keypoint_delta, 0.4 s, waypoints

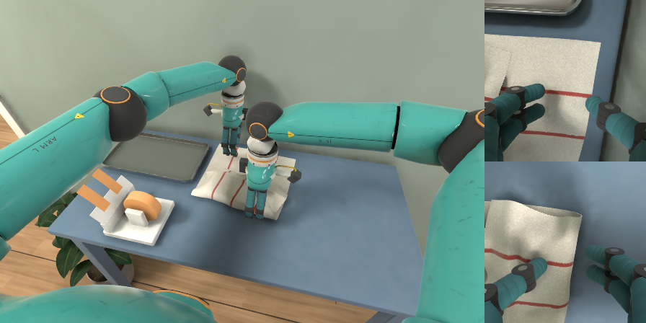R 38 499 376, -1 100 -2, -24 -2 -97, 39, tips 0 -27 145, 12 28 147, -12 29 146. L -26 507 599, 0 100 -3, 24 3 97, 41, tips 0 30 145, 12 -29 146, -12 -29 147. Base. Camera 539, 0 69 72, 100 0 0

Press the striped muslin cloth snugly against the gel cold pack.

R505502519502501503499501494t500496501i500500500m500499500 L500500500501501505499500496t500500500i500500501m500500500 B500500500
